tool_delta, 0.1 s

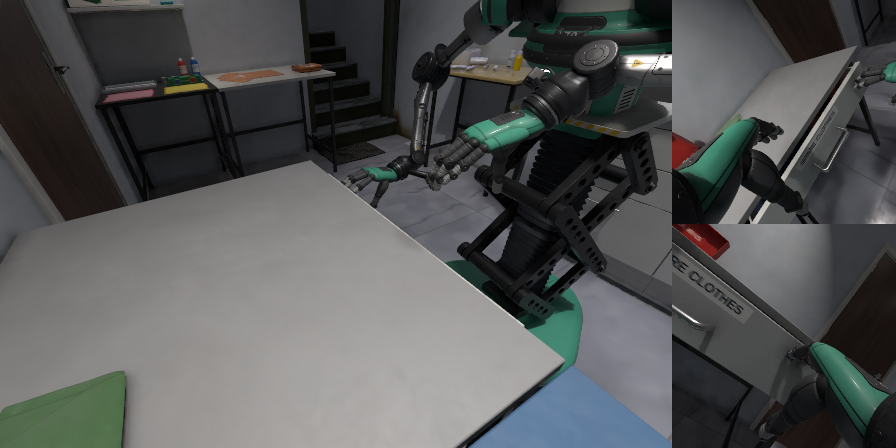R 47 445 751, -61 70 -36, -60 -71 -36, 96, tips 15 -12 123, 21 105 125, 4 105 125, -13 109 120, -28 104 102. L 216 254 481, -18 98 0, 98 18 -1, 96, tips 15 12 123, 21 -106 124, 4 -106 126, -12 -107 122, -28 -104 102. Base. Camera 487, -3 57 82, 100 5 0

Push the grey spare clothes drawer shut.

R499508507500500500500t500501501i500501500m501501500r500502500l500500500 L500500500t500500500i500500500m500501500r500500500l500500500 B500500500
